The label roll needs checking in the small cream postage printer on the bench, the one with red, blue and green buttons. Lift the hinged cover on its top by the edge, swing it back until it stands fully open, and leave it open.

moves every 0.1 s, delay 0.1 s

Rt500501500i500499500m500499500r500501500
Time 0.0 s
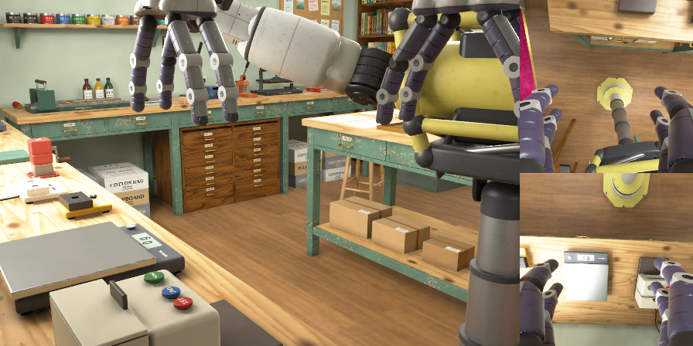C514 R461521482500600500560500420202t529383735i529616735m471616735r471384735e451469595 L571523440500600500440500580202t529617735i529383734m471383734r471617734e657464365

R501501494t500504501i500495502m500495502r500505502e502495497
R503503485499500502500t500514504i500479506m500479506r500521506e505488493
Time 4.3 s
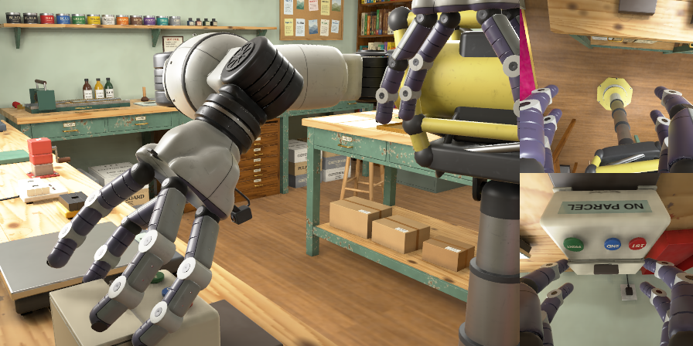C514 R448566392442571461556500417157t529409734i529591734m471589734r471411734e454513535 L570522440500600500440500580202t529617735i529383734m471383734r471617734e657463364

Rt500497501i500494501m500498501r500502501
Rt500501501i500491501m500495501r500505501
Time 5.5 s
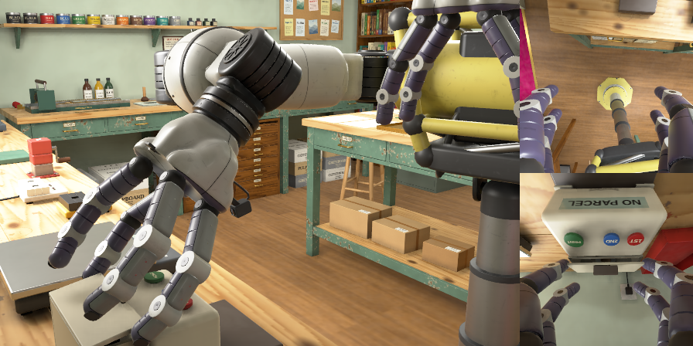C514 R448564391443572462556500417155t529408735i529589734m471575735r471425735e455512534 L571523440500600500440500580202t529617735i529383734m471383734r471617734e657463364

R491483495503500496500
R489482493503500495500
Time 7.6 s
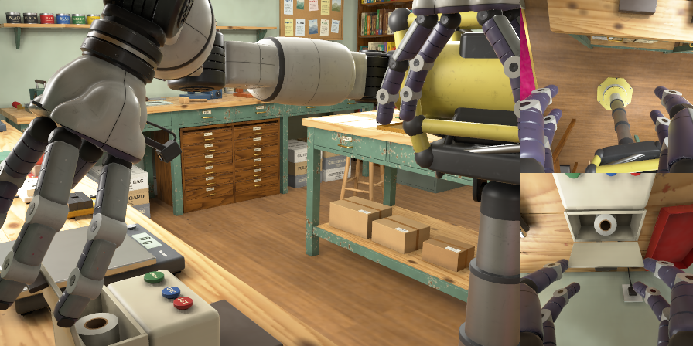C514 R431553380459587472556500417157t530408735i529591734m471575735r471425735e464503519 L571523440500600500440500580202t529617735i529383734m471383734r471617734e657464365

R499490500501500499500t500486500i500517500m500525500r500475500
R501483500501500498500t500491500i500521500m500527499r500473499
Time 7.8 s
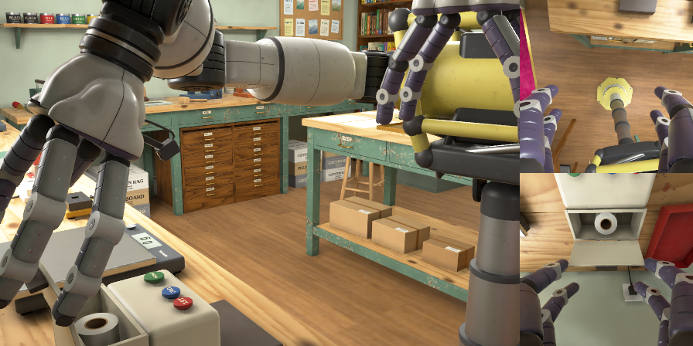C514 R430553380459587472556500417161t530406735i529593734m471577736r471423736e464503519 L571523440500600500440500580202t529617735i529383734m471383734r471617734e657464365

R504478502502500498500t500492500i500510500
R512472507502500497500t500498500i500499500m500509499r500491499
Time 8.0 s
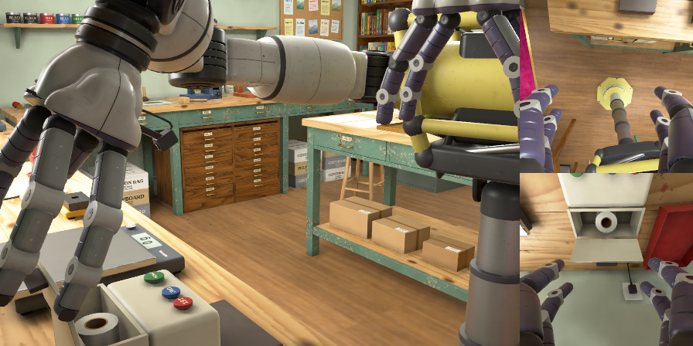C514 R430549380460588473556500417187t530395735i529608734m471598736r471402736e465501518 L571523440500600500440500580202t529617735i529383734m471383734r471617734e657464365

R520470514503501496500i500495500
R526473519503501496500
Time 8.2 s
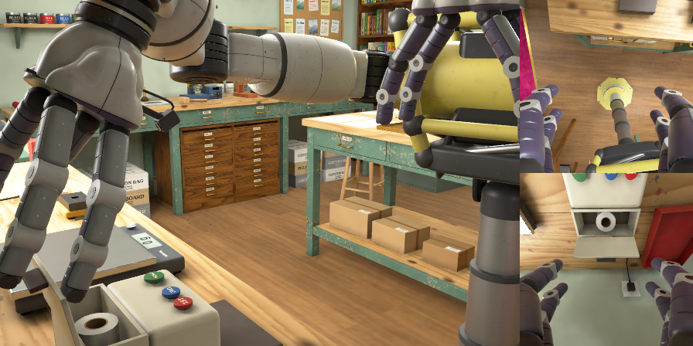C514 R433544381462589474556500417190t530393735i529609735m471605735r471395735e466498518 L571523440500600500440500580202t529617735i529383734m471383734r471617734e657464365

R529480520503500497500
R531487521503500497500
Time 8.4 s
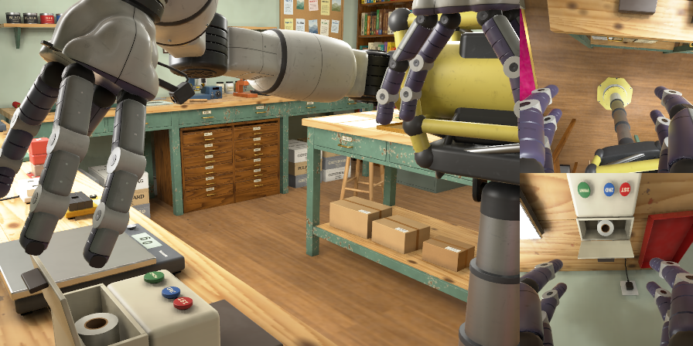C514 R438537385464590475556499417188t530393735i529607734m471607735r471393735e465495519 L571523440500600500440500580202t529617735i529383734m471383734r471617734e657464365

R532490521503500497500
R529492521503500497500
